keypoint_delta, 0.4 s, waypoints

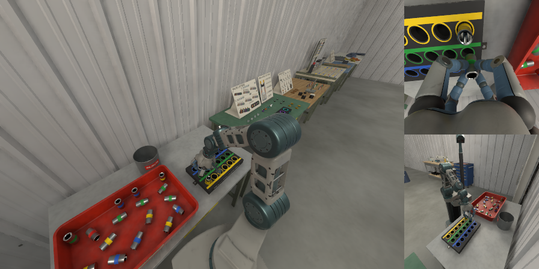R -8 652 492, -24 96 17, -96 -25 8, 25, tips 0 -22 157, 22 0 157, 0 23 158, -22 0 157. Base. Camera 1560, 0 63 78, 100 0 0

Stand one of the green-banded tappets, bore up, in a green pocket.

R505507502486496503515504500t500514493i480500490m500478488r520500490 B500500500
